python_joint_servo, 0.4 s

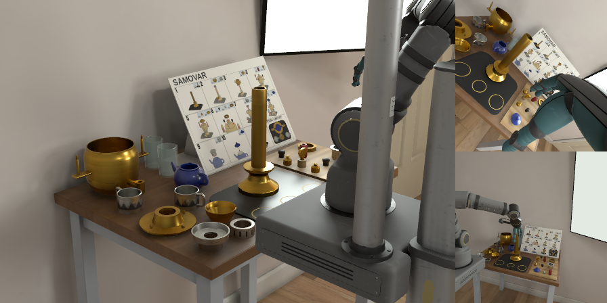R joints -15 -33 -77 113 2 57 -65, 223 -308 323, 0 0 -100, 100 0 0, 81, tips 13 -10 103, 20 89 104, 5 90 105. Torso joints 566. Base. Camera -586 1066 730, 64 -68 -35, -73 -68 -1
arm.servo_j([-0.266, -0.569, -1.343, 1.977, 0.027, 0.996, -1.138])
arm.gripper.move(0.081)
arm.move_thumb(0.013, -0.010, 0.103)
arm.move_index(0.020, 0.089, 0.104)
arm.move_middle(0.005, 0.090, 0.105)
torso.move(0.566)
base.move(0.000, 0.000, 0.000)

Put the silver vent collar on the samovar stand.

arm.servo_j([-0.350, -0.595, -1.389, 1.989, 0.036, 1.051, -1.170])
arm.gripper.move(0.078)
arm.move_thumb(0.013, -0.006, 0.104)
arm.move_index(0.020, 0.083, 0.105)
arm.move_middle(0.005, 0.085, 0.105)
